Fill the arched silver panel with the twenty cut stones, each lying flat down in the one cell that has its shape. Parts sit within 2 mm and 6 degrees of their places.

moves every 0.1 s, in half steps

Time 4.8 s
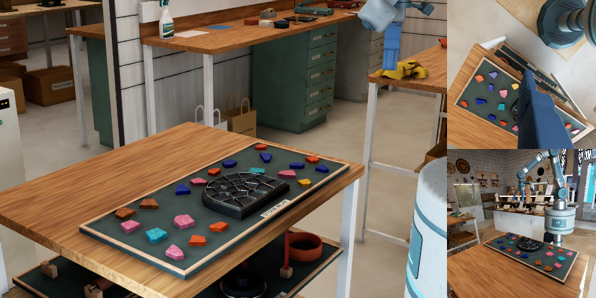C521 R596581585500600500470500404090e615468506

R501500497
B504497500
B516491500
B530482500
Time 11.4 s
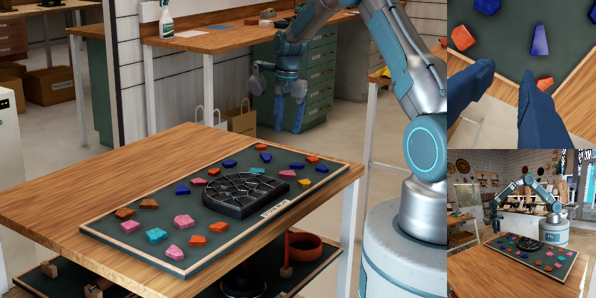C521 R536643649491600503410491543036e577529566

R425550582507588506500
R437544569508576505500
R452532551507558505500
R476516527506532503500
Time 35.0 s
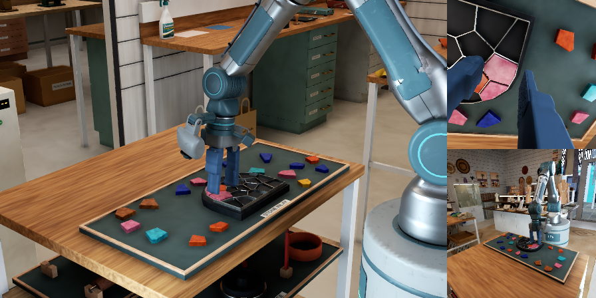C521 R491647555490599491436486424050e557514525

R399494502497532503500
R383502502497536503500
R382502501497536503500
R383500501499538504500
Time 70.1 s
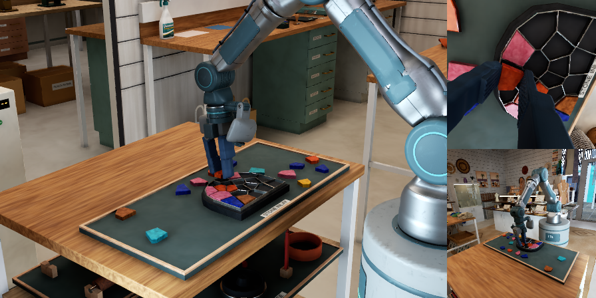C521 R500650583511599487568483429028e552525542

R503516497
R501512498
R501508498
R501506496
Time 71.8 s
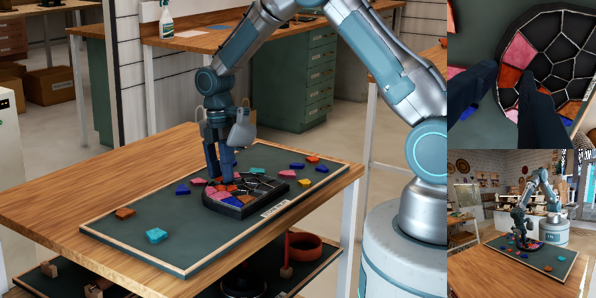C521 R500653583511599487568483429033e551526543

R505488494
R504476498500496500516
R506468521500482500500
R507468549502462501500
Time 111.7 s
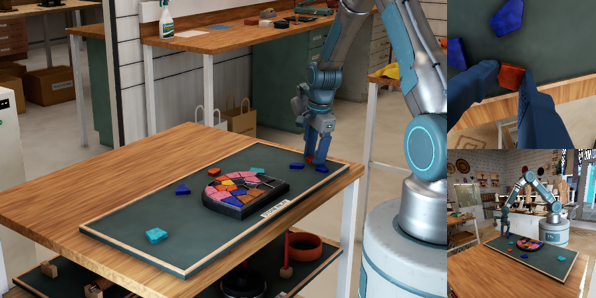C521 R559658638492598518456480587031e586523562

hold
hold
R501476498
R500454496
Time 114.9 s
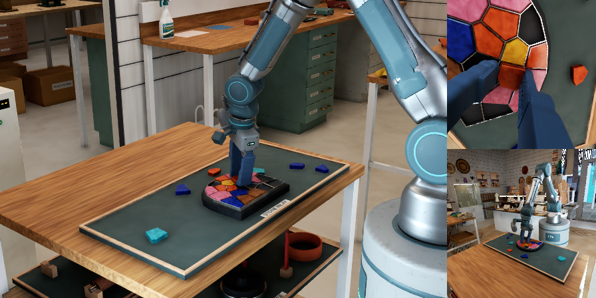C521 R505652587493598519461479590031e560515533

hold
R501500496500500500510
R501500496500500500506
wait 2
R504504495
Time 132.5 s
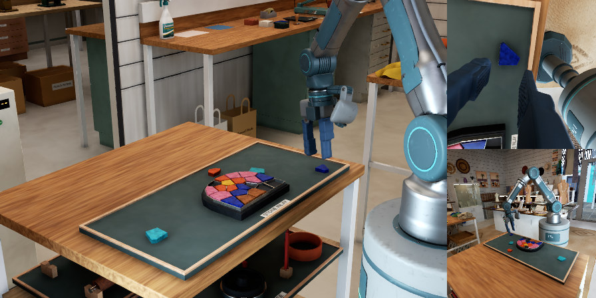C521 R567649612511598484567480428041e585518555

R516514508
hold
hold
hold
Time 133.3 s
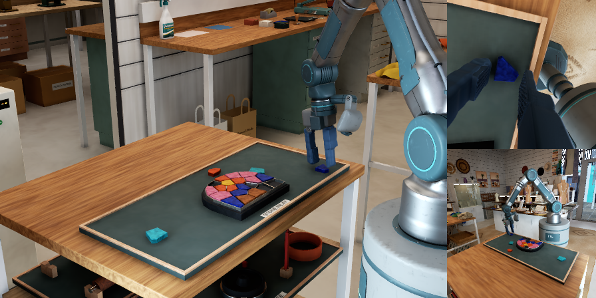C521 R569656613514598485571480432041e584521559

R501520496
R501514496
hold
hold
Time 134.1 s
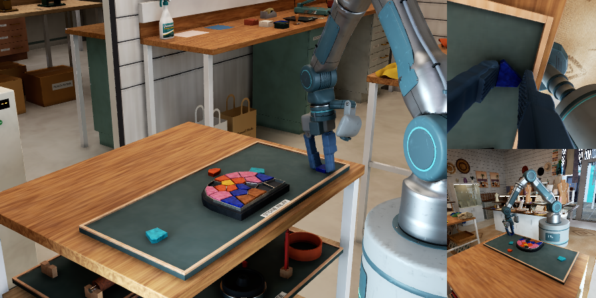C521 R569658613514598485571479432031e583523561

hold
hold
R501478499
R498454496501504501500
R488440489501518501500
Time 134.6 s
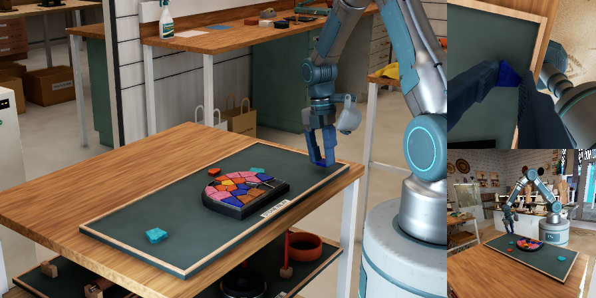C521 R569653613513598485569480431031e584520558

R474448478500538500500
R448470466498568499500
R427490455498594499500
R415500446500608500500
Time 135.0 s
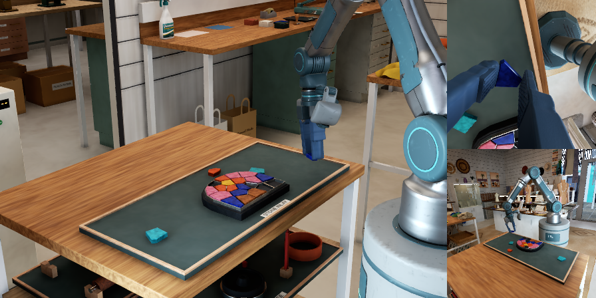C521 R557647606506598480525479405031e583517553

R414500446499612502500
R415500446500612504500
R415502449500612504500
R415502450501612502500
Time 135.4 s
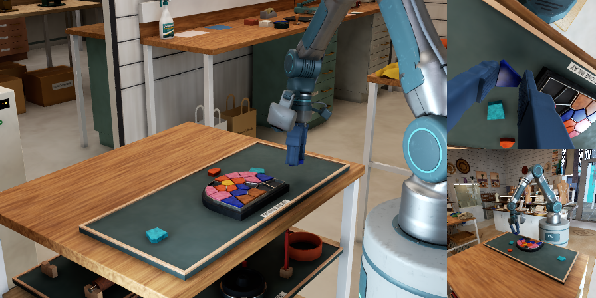C521 R540647596490598483451480415031e580514547

R415500449499614503500
R417500451500614503500
R419500454500612503500
R424502455501602503500
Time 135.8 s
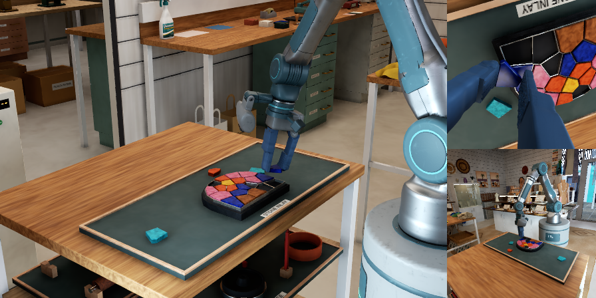C521 R523647587480598495405479475031e576511539

R429500458501594502500
R440504463502584502500
R449512468502574502500
R463514478500552502500
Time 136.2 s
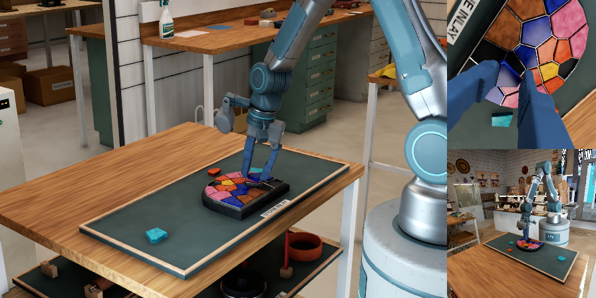C521 R511648580480598507407479529031e570510532

R481508487501526502500
hold
R503500497
hold
hold
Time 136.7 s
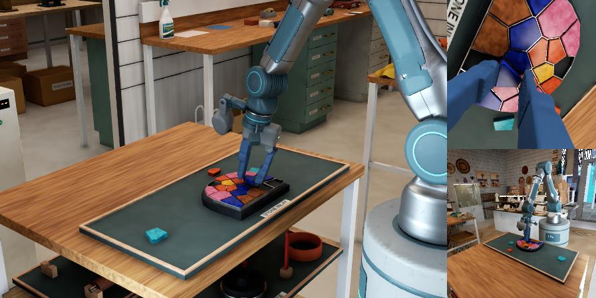C521 R510649579480598509409478535031e568510531

R503508497
R504514498
R504514498
R501508497
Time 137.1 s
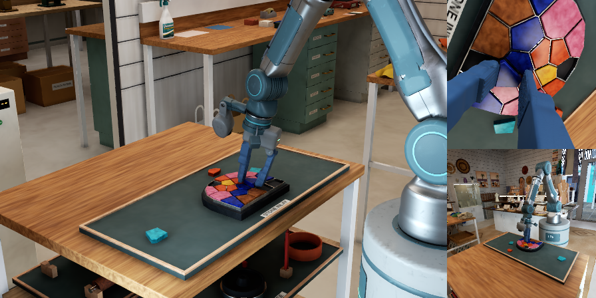C521 R510651579480598509409478535031e567511532

R503504497
R503504497
R501504497
hold
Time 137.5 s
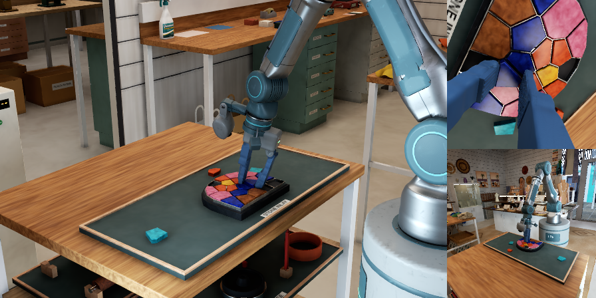C521 R510652579480598509409478535031e567512533

hold
hold
R503500497500500500510
R503500497500500500506
hold
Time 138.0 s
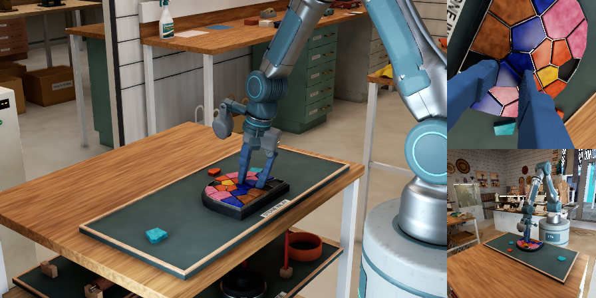C521 R510652579480598509409478535033e567512533

hold
hold
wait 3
R499500498
R497498499
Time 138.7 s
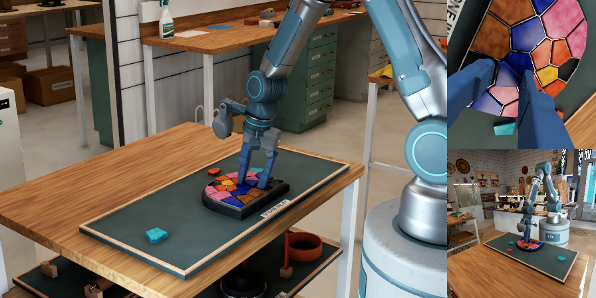C521 R510652579480598509409478535037e567512533

R497488499
R498478501
R491472513501504502500
R478476534501510502500
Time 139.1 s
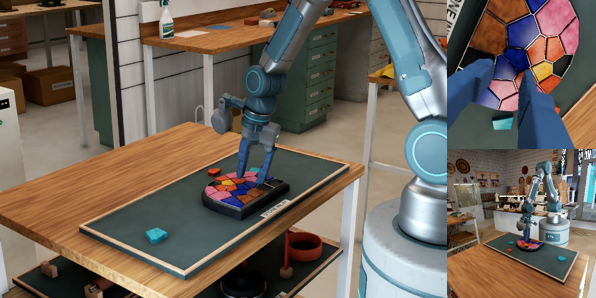C521 R509648580480598509409478536037e568511531

R454486568501516502500
R433496595501520502500
R424500608501524502500
R426504608503524501500
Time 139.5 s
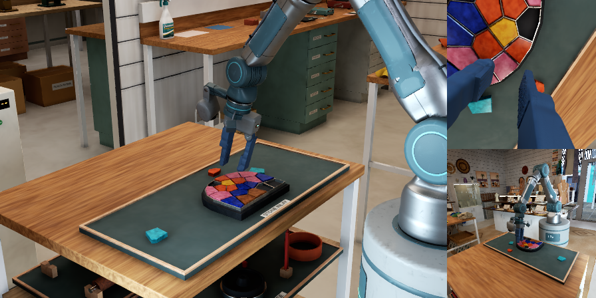C521 R496646598480597511415477548037e562517539

R438518589504520502500
R454532567502516503500
R475526536502510503500
R492510512
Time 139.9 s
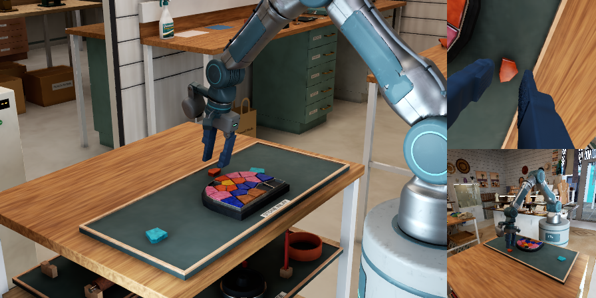C521 R486651613481597514421477557037e554528548

hold
hold
hold
R500518497
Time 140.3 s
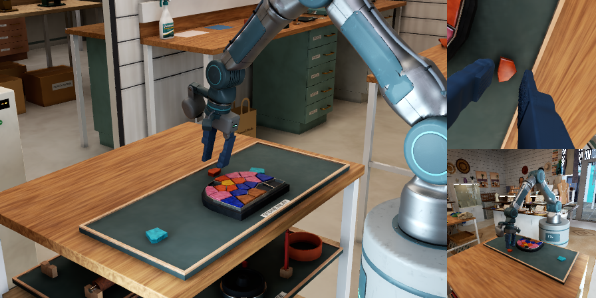C521 R486651613481597515421476557037e554527548

R502532496
R503538495
R503528497
R503518497
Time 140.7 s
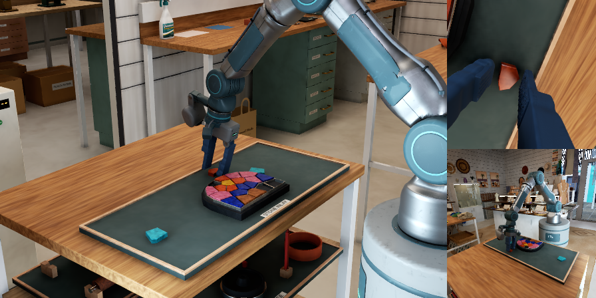C521 R486657613481597515421476557037e552530550

R503512497
hold
hold
R500504497501500502479
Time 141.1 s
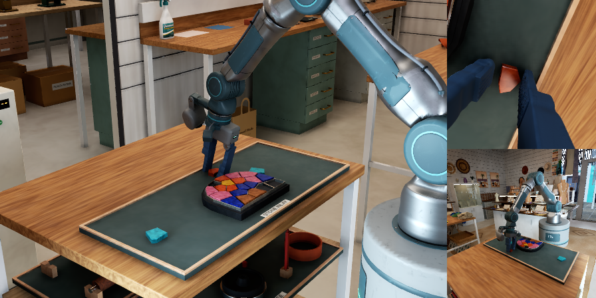C521 R486658613481597515421476557037e552531550

hold
hold
hold
hold
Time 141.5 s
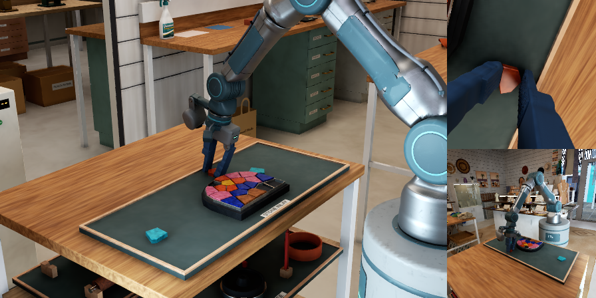C521 R486658613480597515422475557026e552531551

hold
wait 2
R502478496
R502456496500498500500
R502440490500482500500
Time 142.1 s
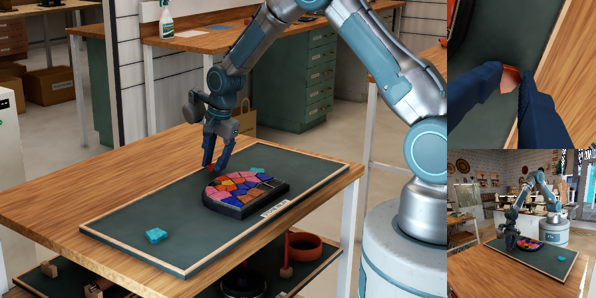C521 R486653613480597515421475556026e553529549

R505446481500462500500
R507468470500432500500
R507488460500410500500
R508500455500394500500
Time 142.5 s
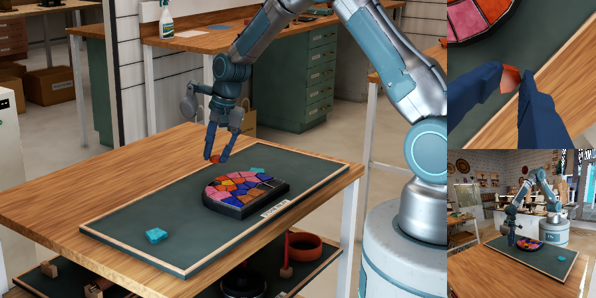C521 R487647607475597504404475510026e557525547

R508500452498388501500
R510500449498384500500
R513500449498382500500
R513500450498382499500
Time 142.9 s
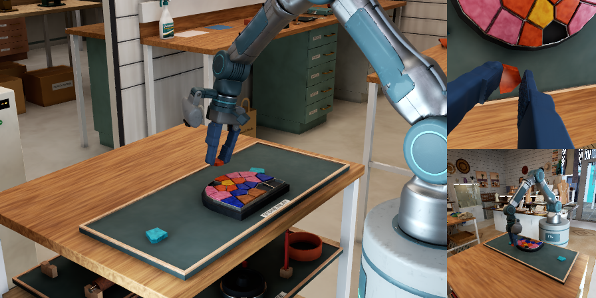C521 R489647597480597485427475436026e557526549

R513502452498384499500
R515502451500384500500
R516500454498384501500
R517500455497384499500
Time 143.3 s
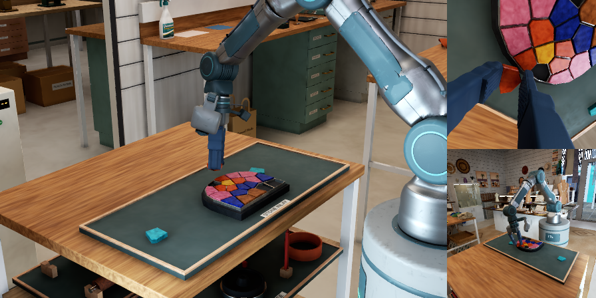C521 R492647588497597475497475403026e553528548

R515500456500384498500
R516502456500384500500
R515500456500386500500
R513506464500402500500
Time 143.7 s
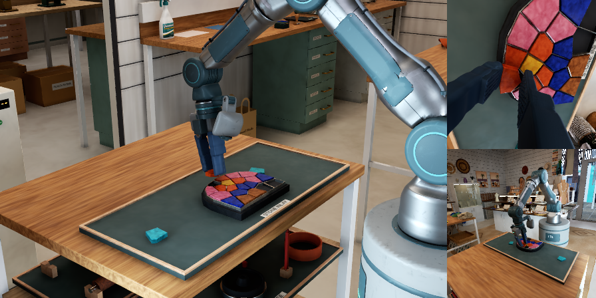C521 R495647580516597481568475431026e548528543

R509512472501422498500
R507514484501454499500
R504508492500482500500
hold
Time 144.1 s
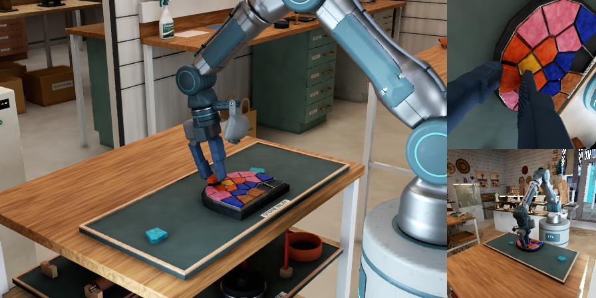C521 R495649578521597486584475452026e546528539

hold
R502500496500500500500
R502502496
R502508496
R502514496
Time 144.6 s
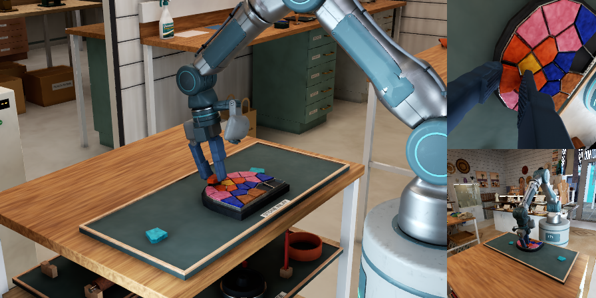C521 R495650577521597486584475452026e546528540

R502514496
R501510497
R501506497
R501504497
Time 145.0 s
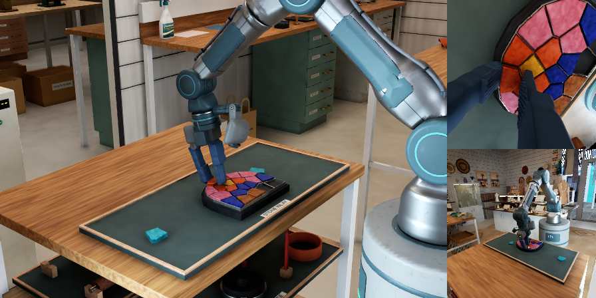C521 R495652577521597486584474452026e545529540

hold
R502502496
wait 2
R502500496500500500510
R502500496500500500506
hold
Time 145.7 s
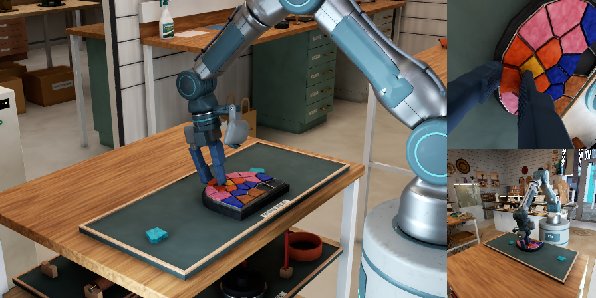C521 R495652577521597486584475452028e545529540

hold
hold
hold
R505488497
R504476492500500500516
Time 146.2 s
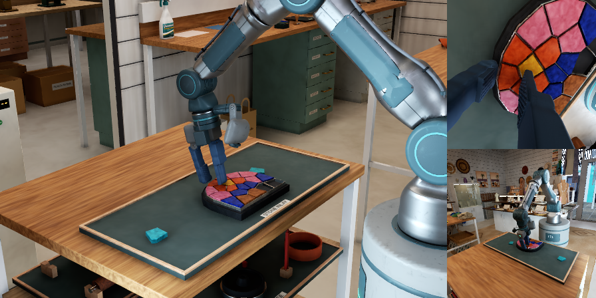C521 R496651577521597486584474452033e545529540

R493470478
R478474460501502502500
R458484427502504503500
R447494400503506505500
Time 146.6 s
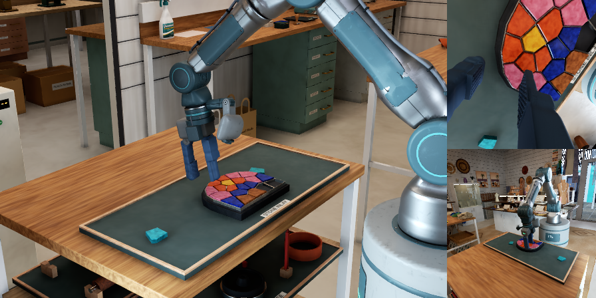C521 R491646570520597487584476451049e546526535

R440500384503506505500
R438502382503506505500
R440502383502506506500
R441502383502506506500
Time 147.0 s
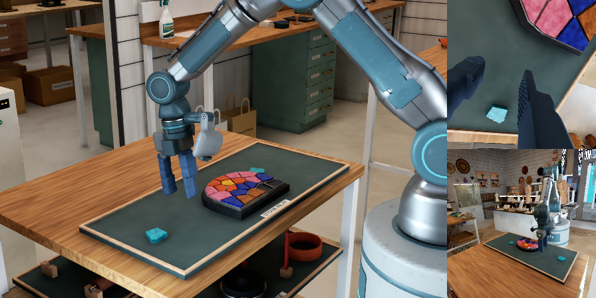C521 R477646544516598489582480446049e541525523

R440500383502506506500
R440504385502504506500
R448520404502504506500
R462534426501504504500
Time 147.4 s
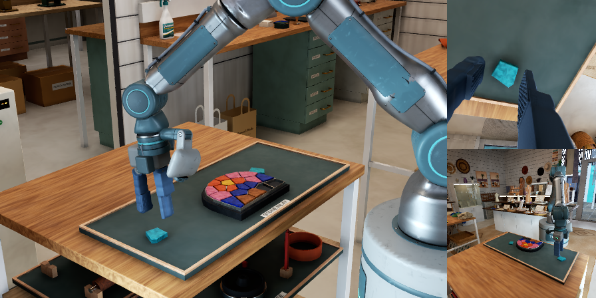C521 R466648523513599491581484444049e536526512

R481530459
hold
hold
hold
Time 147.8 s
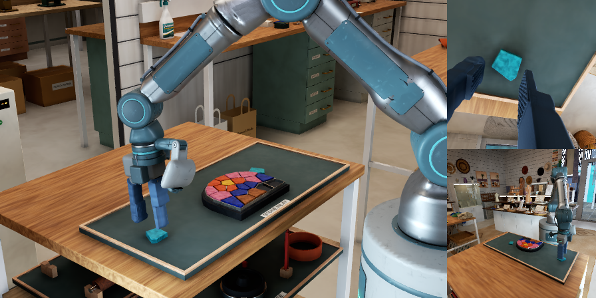C521 R464651520512599490581485443049e533528510

hold
R500518497
R502534499
R503538498
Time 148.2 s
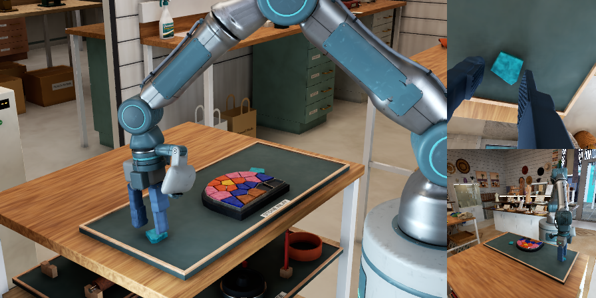C521 R464655520512599490581484443049e532530510

R503530498
R502520496
R500512497
R500506497
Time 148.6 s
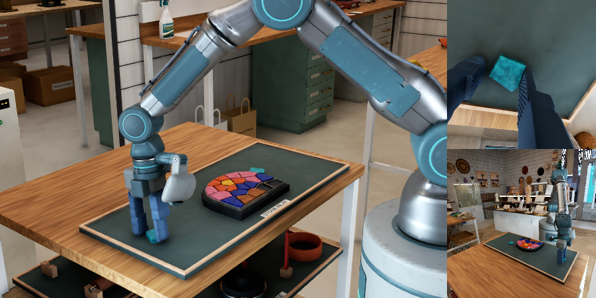C521 R464658520512599490581484443049e530532511

hold
hold
R503500498501500502480
hold
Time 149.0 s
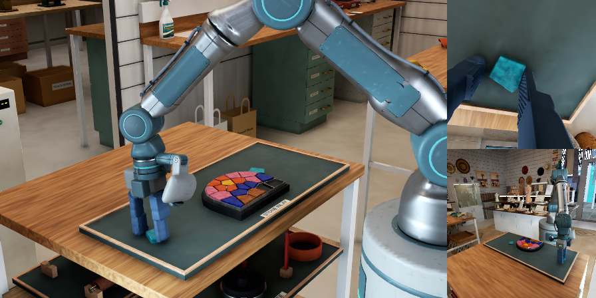C521 R464659520511599490581485443049e530532511

hold
hold
R500502497
hold
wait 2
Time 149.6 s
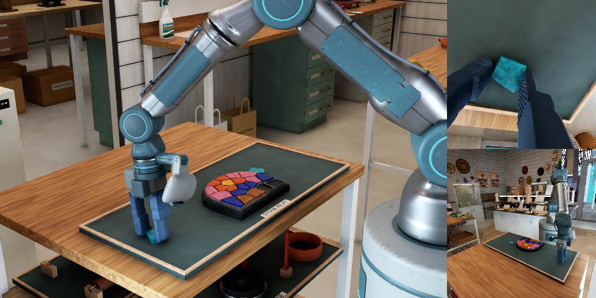C521 R464659520511599490581485443039e530532511

R502478496
R504456499502504499500
R513442507502518499500
R526448520500536500500
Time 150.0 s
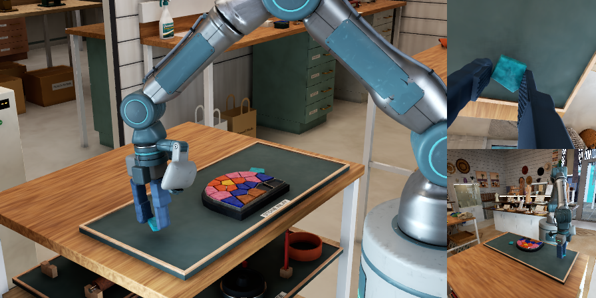C521 R466650521511599490576485437039e534528510

R542468540500562500500
R558488556500586500500
R567500563498600499500
R569500565500602500500
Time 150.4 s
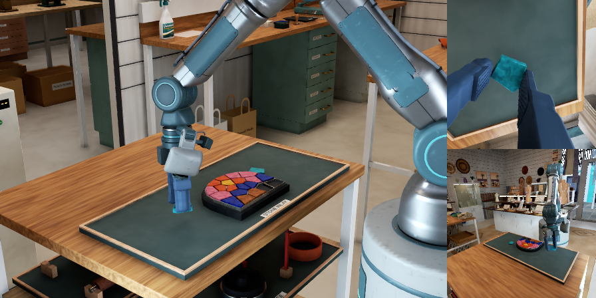C521 R477647533503599484526484405039e544520516

R569500566501602498500
R568500565500602498500
R565500567500602500500
R567500566502602500500
